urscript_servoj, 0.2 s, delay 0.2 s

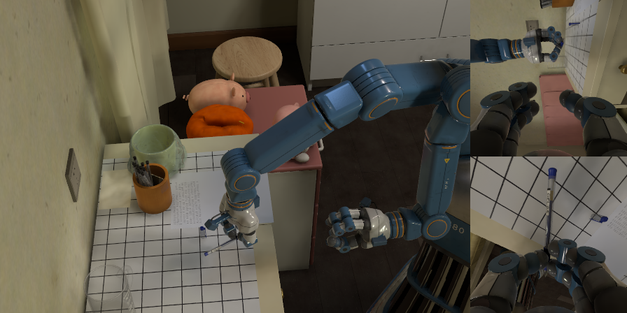R joints -2 59 -46 66 20 56 73, 564 -399 96, -1 -6 -100, -27 -96 6, 0, tips 0 -12 108, 15 9 112, -15 9 112. L joints -64 83 -27 117 13 -87 16, 448 -211 130, 77 -64 0, 0 0 -100, 28, tips 0 26 116, 15 -25 118, -15 -25 118. Torso joints 132. Camera 1230 221 1248, -52 -48 -70, -66 75 -3
servoj([-0.0339, 1.0354, -0.8058, 1.1519, 0.3528, 0.9835, 1.2704]) # right
rq_move(255) # right
set_thumb([0.000, -0.012, 0.108]) # right
set_index([0.015, 0.009, 0.112]) # right
set_middle([-0.015, 0.009, 0.112]) # right
servoj([-1.1107, 1.4434, -0.4788, 2.0356, 0.2215, -1.5160, 0.2753]) # left
rq_move(193) # left
set_thumb([0.000, 0.026, 0.116]) # left
set_index([0.015, -0.025, 0.118]) # left
set_middle([-0.015, -0.025, 0.118]) # left
set_torso([0.132])

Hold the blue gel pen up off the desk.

servoj([-0.0267, 0.9807, -0.7452, 1.1819, 0.2776, 0.9625, 1.0086]) # right
set_thumb([0.000, -0.007, 0.104]) # right
set_index([0.015, 0.005, 0.109]) # right
set_middle([-0.015, 0.005, 0.109]) # right
servoj([-1.1087, 1.4437, -0.4793, 2.0231, 0.2200, -1.5046, 0.2730]) # left
